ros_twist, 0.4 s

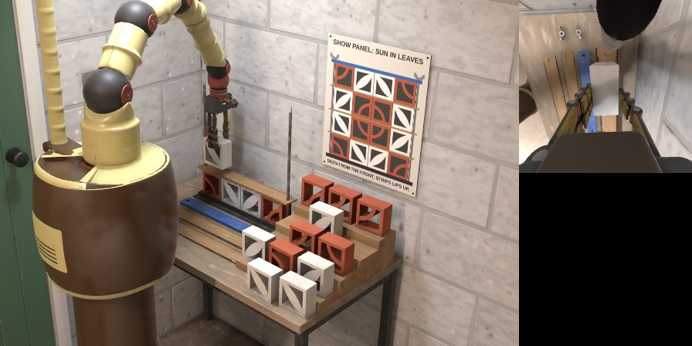R 650 291 250, -1 0 -100, 100 8 -1, 48. Base. Camera -917 -1638 1255, 61 67 -41, 74 -67 1

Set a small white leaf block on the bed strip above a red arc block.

twist: {linear: {x: 0.009, y: 0.004, z: -0.026}, angular: {x: 0.00, y: 0.00, z: 0.00}}
gripper: {position: 0.038}
cmd_vel: {linear: {x: 0.000, y: 0.000}, angular: {z: 0.000}}
